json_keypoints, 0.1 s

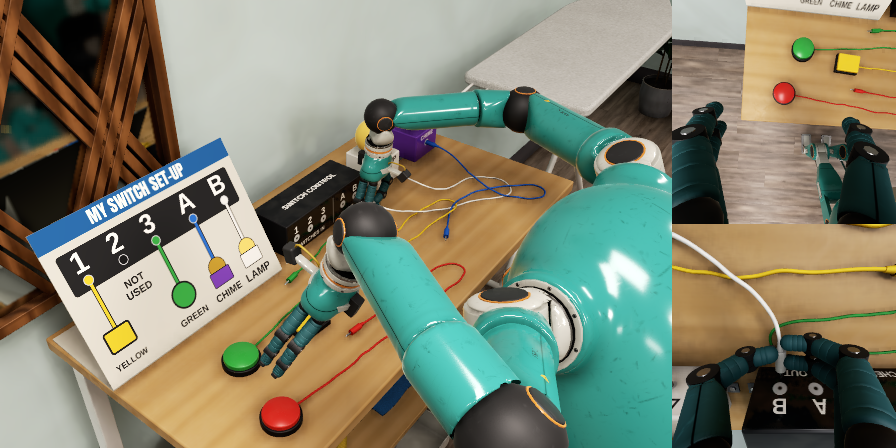R 597 -201 815, 6 0 -100, -6 100 0, 3, tips 0 -14 129, 12 5 131, -12 7 131. L 327 351 1024, 39 1 -92, 1 -100 -1, 126, tips 0 75 145, 12 -74 147, -12 -74 147. Base. Camera -132 873 1725, 49 -63 -60, -79 -61 -1
{"right": {"points": [589.9, -201.6, 934.5, 597.5, -212.9, 814.8, 596.3, -190.1, 814.7], "thumb": [0.0, -14.4, 129.3], "index": [11.5, 4.7, 130.9], "middle": [-11.5, 6.5, 130.9]}, "left": {"points": [279.3, 349.4, 1134.0, 327.1, 277.8, 1023.1, 326.3, 423.9, 1024.5], "thumb": [0.0, 75.1, 145.5], "index": [11.5, -74.1, 146.5], "middle": [-11.5, -74.1, 146.5]}, "base": [0.0, 0.0, 0.000]}

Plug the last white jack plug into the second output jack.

{"right": {"points": [594.1, -202.1, 934.5, 601.7, -212.0, 814.8, 600.6, -192.0, 814.7], "thumb": [0.0, 1.4, 119.2], "index": [11.5, -7.8, 122.4], "middle": [-11.5, -7.6, 121.8]}, "base": [0.1, 0.0, 0.000]}
